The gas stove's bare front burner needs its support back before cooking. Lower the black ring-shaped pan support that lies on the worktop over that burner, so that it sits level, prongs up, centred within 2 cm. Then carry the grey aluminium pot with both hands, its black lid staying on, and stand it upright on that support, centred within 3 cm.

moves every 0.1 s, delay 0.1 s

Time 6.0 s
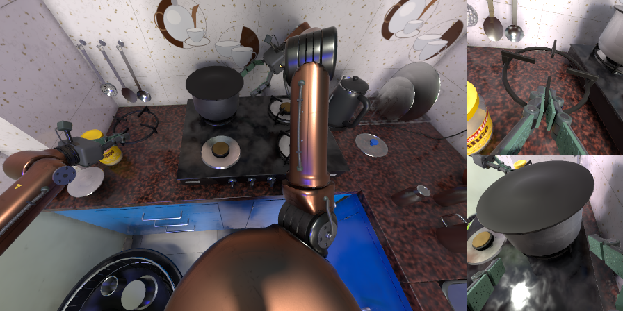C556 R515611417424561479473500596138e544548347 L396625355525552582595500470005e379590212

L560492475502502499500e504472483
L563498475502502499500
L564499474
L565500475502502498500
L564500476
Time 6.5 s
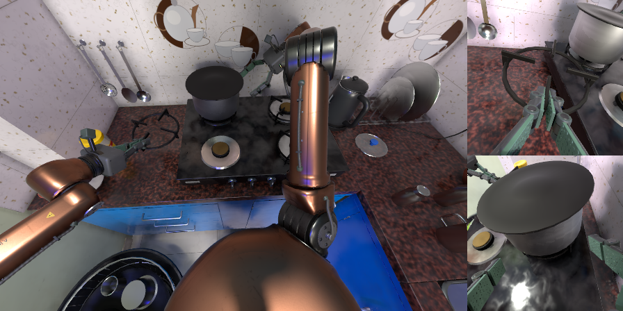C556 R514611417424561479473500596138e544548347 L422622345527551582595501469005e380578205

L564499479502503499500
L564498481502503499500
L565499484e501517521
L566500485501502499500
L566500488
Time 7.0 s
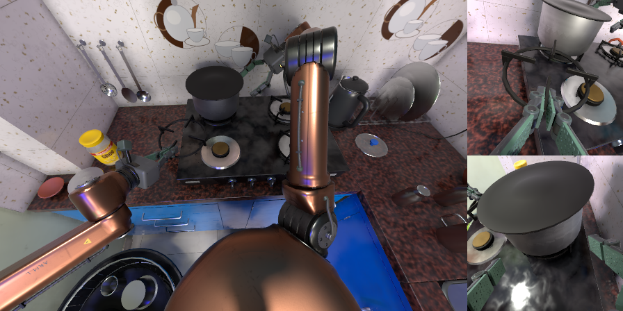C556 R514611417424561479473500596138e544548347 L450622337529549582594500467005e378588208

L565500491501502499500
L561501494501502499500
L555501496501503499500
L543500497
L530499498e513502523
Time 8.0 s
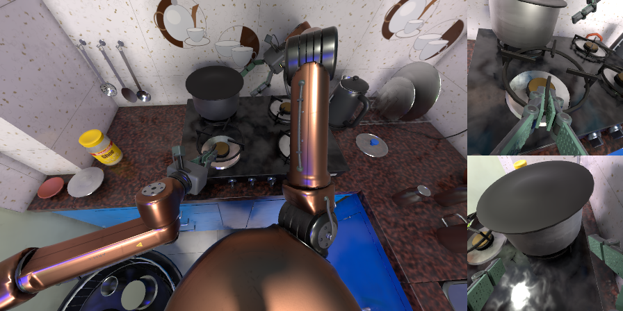C556 R515611417424561479473500596138e544548346 L482623333532549581593500464005e387592231

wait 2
L499504499500499500500
L500509499498499501500
L500518499496500502500
L501524499495500502500
L500526499
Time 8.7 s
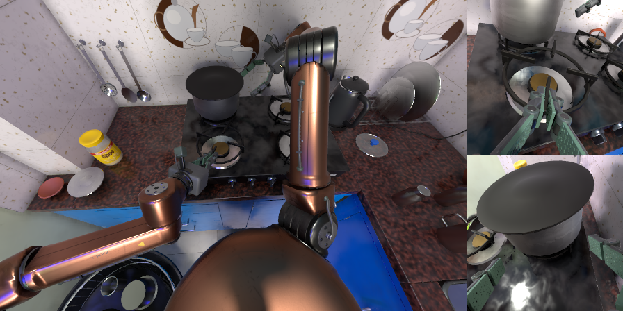C556 R515611417424561479473500596138e544548346 L482627333530552580593500464005e387592232

L500525499
L500519499500500500500
L500513499
hold
L500503499500500500514
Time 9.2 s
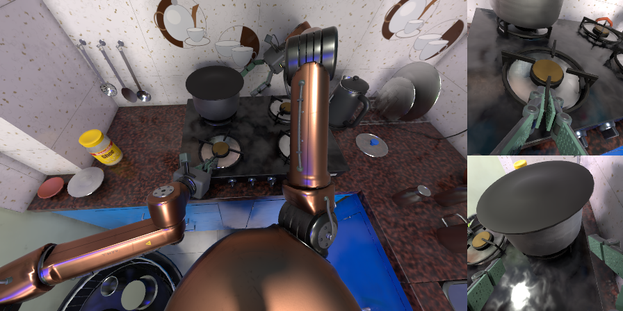C556 R515611417424561479473500596138e544548346 L482636333530555578593500465005e387598234

L500501499
hold
hold
hold
hold
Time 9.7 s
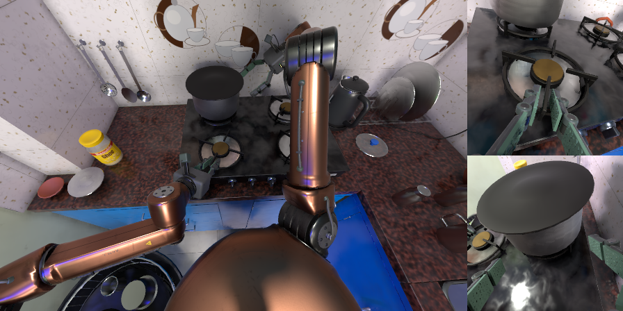C556 R515611417424561479473500596138e544548347 L482636333530555578594500465020e387598234

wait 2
L499494497
L499485496500500500540
L498470493501500500540e499474490
L497458493502500500540e499466486
L495447498505501498540e498466482
L491444506507502497540
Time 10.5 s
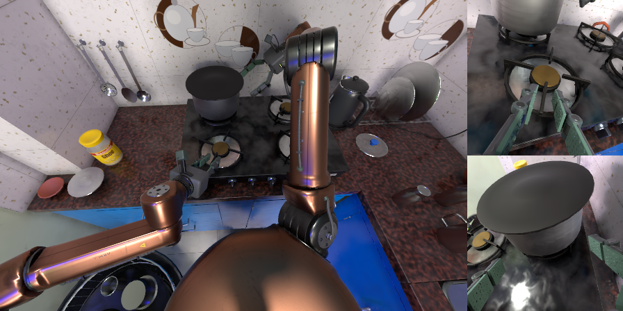C556 R515611417424561479473500596138e544548347 L482628332530554579594500465033e387592231

L482455523506505497540
L473471538504507499540
L467485551501509500540
Re500500501 L466492554500510500540e512473503
Re500500501 L467493554500510500540e517472510
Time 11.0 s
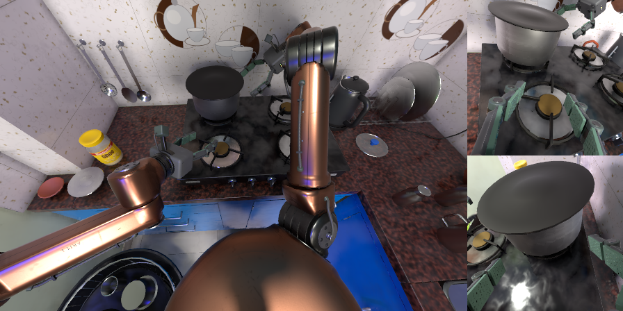C556 R515611417424561479473500596138e544548346 L474611342537548579591500458078e387582226

L469493552500510501540e515492521
L473495553500511501540e512521533
L477498555499513501534e515543547
L484501555499514501500e523546552
L494501552499514501500e535538555
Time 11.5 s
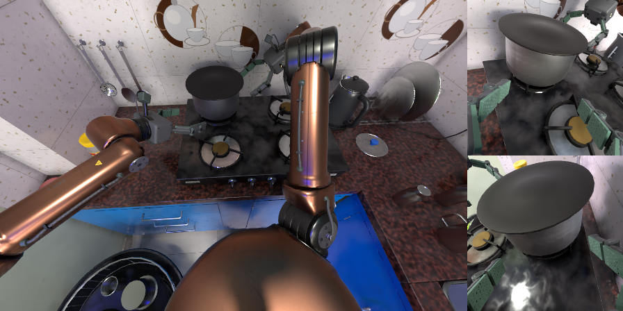C556 R515611417424561479473500596138e544548346 L460609366550549572582500443122e392583236

L502503543500512501500e538526549
L506504533500508501500e535515538
L505505521e523507523
L503501511500501500500e513501510
L501500503e504500503
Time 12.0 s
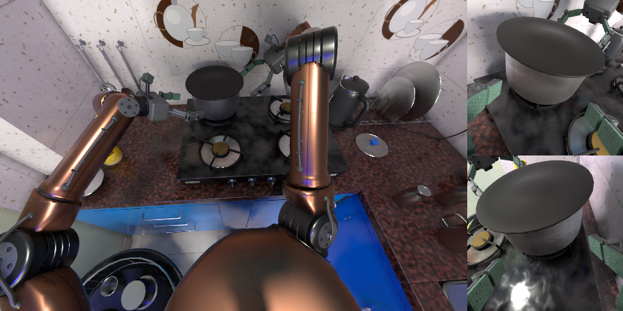C557 R515611417424561479473500596138e544548346 L459610382561550562572499430138e406594255

hold
hold
hold
hold
L500499499
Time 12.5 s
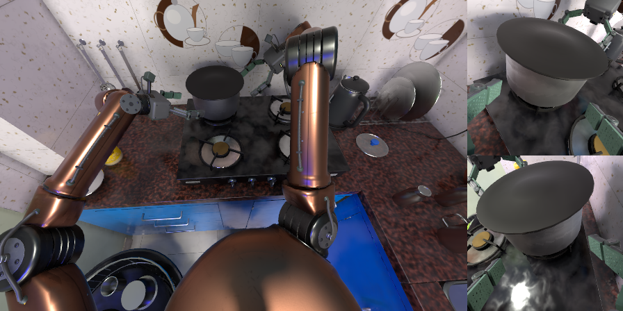C556 R515611417424561479473500596138e544548346 L460610384561550562571499430138e408594256

L500499499
hold
L500498498
hold
hold
hold
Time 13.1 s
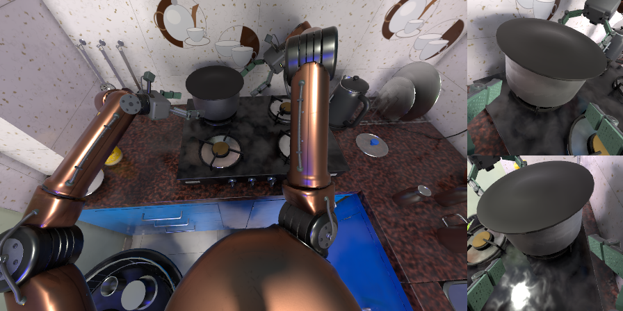C556 R515611417424561479473500596138e544548346 L460610384561550562572499430138e407594256

R494502498 L504503504
R487505496e495497498 L508506509
R476510494e489495496 L515511517
R470512493 L520513522
R469511492 L521511523
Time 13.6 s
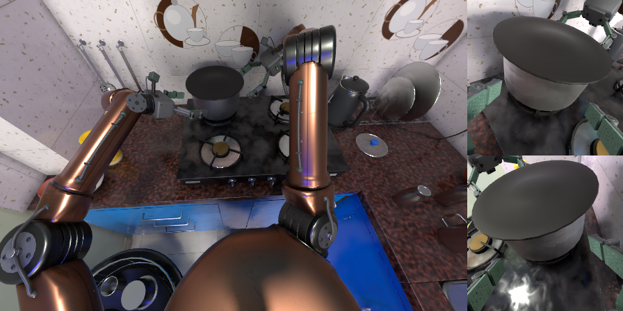C556 R510613416424561479473500596138e542547346 L463613388561550562571499430138e410595259

R472508492 L519508520
R477504493 L515503516
R482500495 L512500511
R489497497 L509497506
R491495497 L510495502
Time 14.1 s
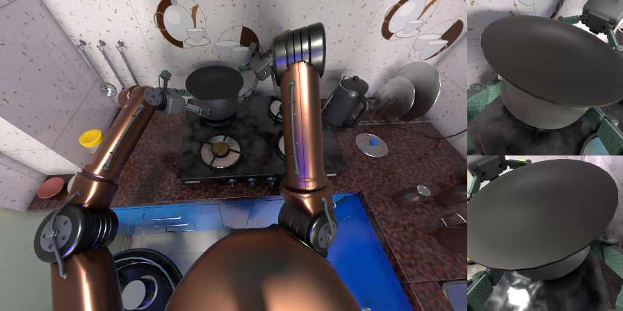C556 R500616414424562479473500596138e536546344 L468616396560550562572499431138e421597266

R492490496 L511490501
R493484495 L511485500
R493480495 L511481500
R493479496 L511481500
R493485496 L511486500
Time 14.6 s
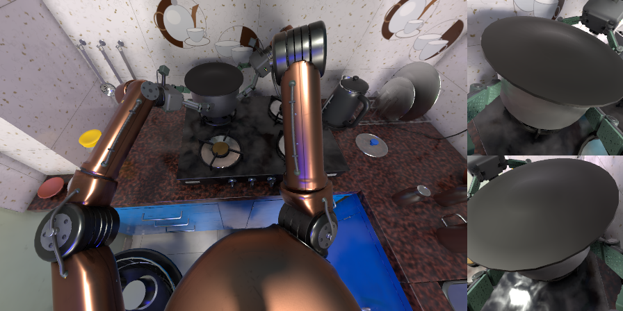C556 R500612413424562479474500596138e535545343 L468611396560550562572500431138e423595267

hold
R493495496
hold
hold
R494497489 L512498494
R495497481 L513498486e484497490
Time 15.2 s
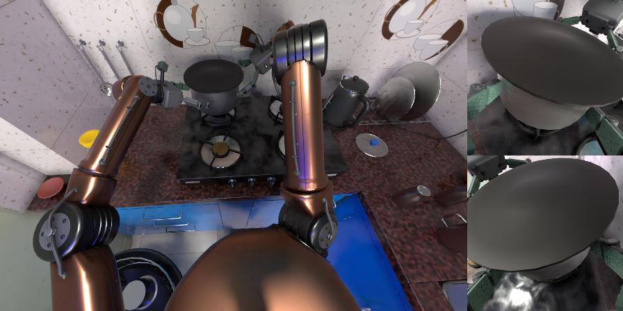C557 R500610414424562479473500596138e535544342 L468609396560550562572500431138e424593267

R496497467 L514498472e468494480
R497496455e482475470 L515498460
R498496444e478471462 L517499449
R500496437e470473459 L518499442500501500500
R500497434e469474457 L518500438
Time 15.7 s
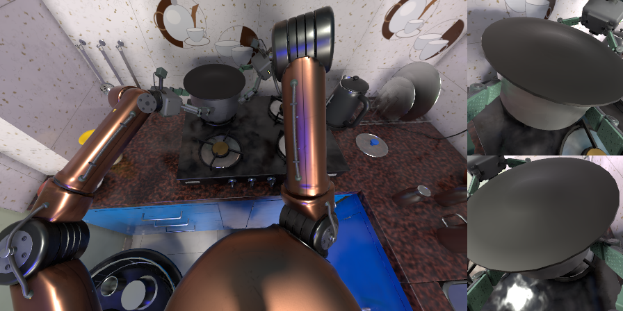C556 R502609402424562479474500596138e532537334 L470608384560550563572500431138e409591257

R501497432e470477456 L519500436
R500497432e466483458 L519500436
R500498432e470485457 L518500437
R500498433 L518500438
R500499435e477489460 L518501440
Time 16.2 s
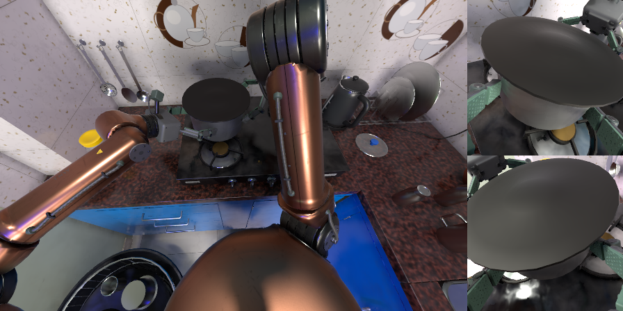C556 R505609375424562480473499596138e521528317 L473608358560550563573500431138e393583236

R500506446e474497473 L518507451
R497514461e475503486 L515514465
R495519478 L513520482
R494518489 L512519493
R494510493 L512512498
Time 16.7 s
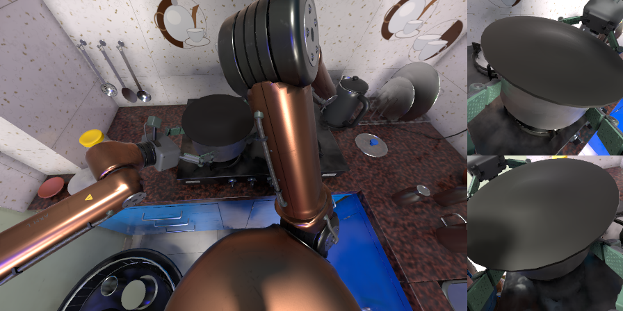C556 R507613357424562480473499596138e513526308 L475612339559550563573500431138e386578222

hold
R493500495
hold
hold
R499499497 L506499496
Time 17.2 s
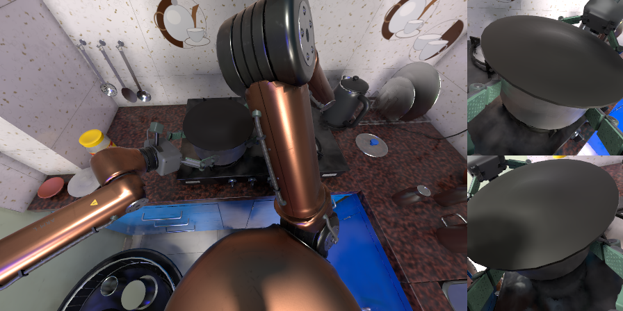C556 R508616356424562479473499596138e513527309 L476615338560550563573499431138e386580222

R506498499 L501498491
R519494503 L491494482
R532489509 L480490474
R542484512 L470485467e484501459
R544482512 L468483466e485501457
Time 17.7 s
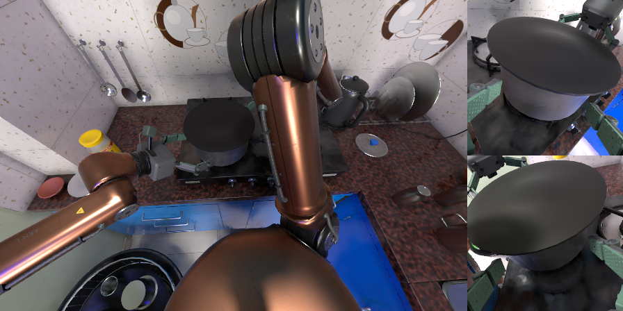C556 R514614357424561479473500596138e516526311 L472613332560550562572500430138e384580218

R537484510 L473484471
R528488507 L481488479
L490494488
R506497501
hold
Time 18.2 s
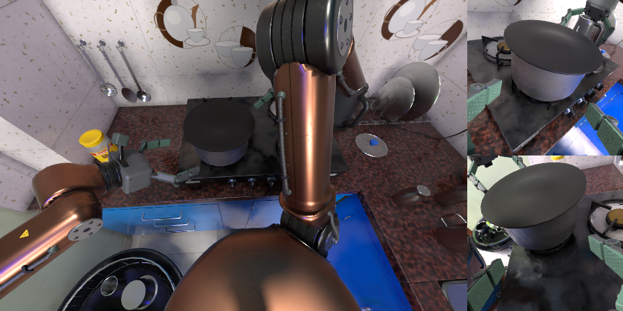C556 R527609361424561479473500596138e526526316 L463608323560550562572500430138e379581204

hold
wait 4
L499500500
hold
hold
hold
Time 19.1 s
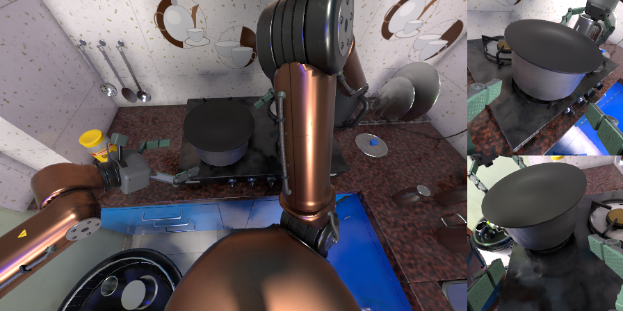C556 R527608361424561479473500596138e526526316 L462608323560550562572500430138e379581203

hold
hold
hold
hold
hold
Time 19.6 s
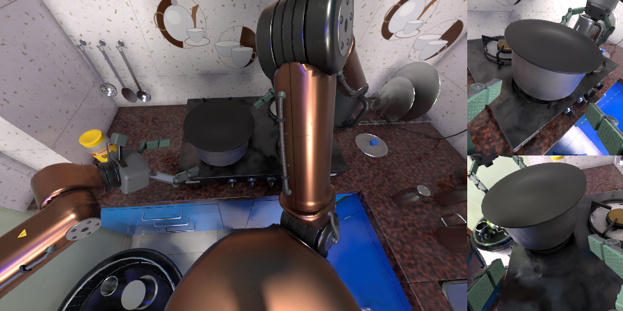C556 R527608361424561479473500596138e526526316 L462608323560550562572500430138e379581203

hold
hold
hold
hold
hold
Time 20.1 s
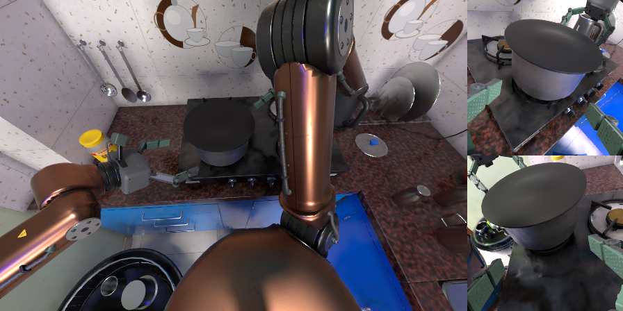C556 R527608361424561479473500596138e526526316 L462608323560550562572500430138e379581203

done
